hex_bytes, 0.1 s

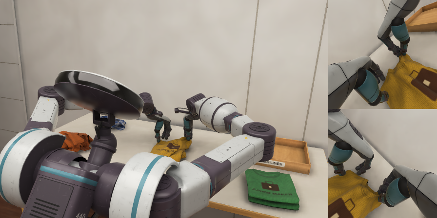R 147 618 1497, 0 100 0, -2 0 100, 0, tips 21 48 154, 32 63 155, 6 62 153. L 6 638 1519, 1 100 0, -62 1 -79, 36, tips 21 -30 153, 30 -86 154, 6 -86 154. Base. Camera 1487, 1 30 96, 100 -3 0

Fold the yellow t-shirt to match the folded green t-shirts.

800800800800800800FFF80080080080080080080080080080080085A800800800B3B800800800800800800800800800800800800
